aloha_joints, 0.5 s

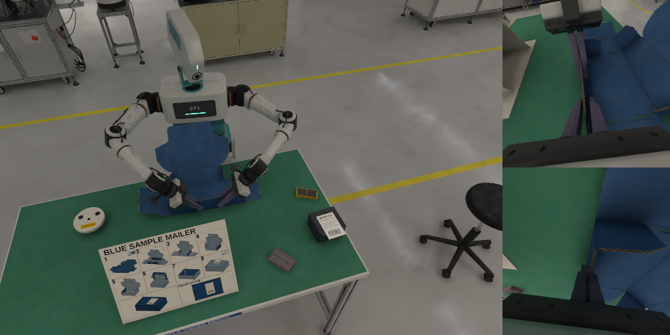R joints 99 22 -110 65 -43 61 114, 564 -12 31, -6 57 -82, -100 -10 1, 3. L joints 91 41 -98 81 -51 55 -60, 555 80 35, 7 -69 -72, -100 -9 0, 17. Torso joints 254. Base. Camera 1448 127 1182, -69 8 -72, 12 99 -1
[1.581, 0.723, -1.706, 1.411, -0.897, 0.960, -1.039, 0.13, 1.719, 0.376, -1.912, 1.132, -0.747, 1.070, 1.982, 0.02, 0.254, 0.000, 0.000, 0.000]

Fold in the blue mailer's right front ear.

[1.582, 0.726, -1.704, 1.412, -0.896, 0.961, -1.039, 0.20, 1.712, 0.373, -1.912, 1.126, -0.748, 1.069, 1.976, 0.00, 0.254, 0.000, 0.000, 0.000]
